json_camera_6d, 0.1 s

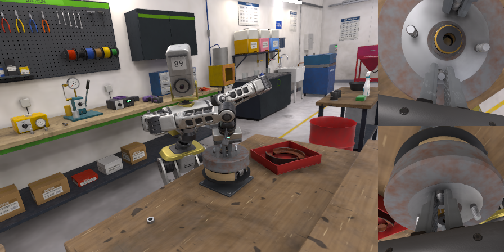R 160 115 969, 9 80 60, -99 10 3, 11. L 161 86 1061, 9 99 -6, -99 9 4, 11. Base. Camera 567, -10 -95 -28
{"right": {"position": [0.160, 0.115, 0.969], "rotation": [0.036, 0.597, -0.802, -0.995, 0.097, 0.027], "gripper": 0.011}, "left": {"position": [0.161, 0.086, 1.061], "rotation": [-0.042, -0.061, -0.997, -0.995, 0.094, 0.036], "gripper": 0.011}, "base": [0.000, 0.000, 0.000]}

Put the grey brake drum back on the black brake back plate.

{"right": {"position": [0.159, 0.114, 0.970], "rotation": [0.037, 0.593, -0.805, -0.995, 0.098, 0.027], "gripper": 0.000}, "left": {"position": [0.160, 0.086, 1.062], "rotation": [-0.044, -0.058, -0.997, -0.995, 0.093, 0.039], "gripper": 0.000}, "base": [0.000, 0.000, 0.000]}
